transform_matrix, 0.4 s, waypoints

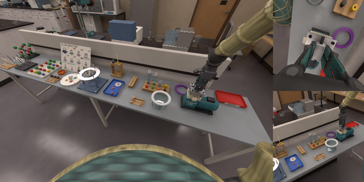R 644 -443 213, 0 0 -100, 95 -33 0, 28. Base. Head 0 46. Camera 132 -1 694, 70 0 -72, 0 -100 0
matrix: 0.327 0.945 -0.001 0.644 0.945 -0.327 -0.001 -0.443 -0.002 -0.001 -1.000 0.213; gripper: 0.028
base: 0.000 0.000 0.000
head: 0.001 0.801

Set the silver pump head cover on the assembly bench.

matrix: 0.327 0.945 0.001 0.623 0.945 -0.327 -0.003 -0.506 -0.002 0.002 -1.000 0.245; gripper: 0.015
